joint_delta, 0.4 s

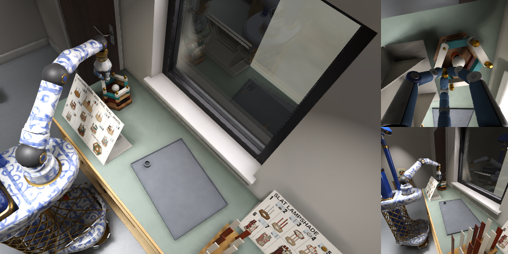R joints -31 49 -7 60 6 71 63, 589 272 201, 0 0 -100, 78 -63 0, 11, tips 0 -13 146, 13 8 146, -11 6 146. Torso joints 586. Base. Camera 58 -717 1423, 47 30 -83, 71 -69 15

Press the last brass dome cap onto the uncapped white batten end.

R476554504421503521533489t500505498i493495496m507498497
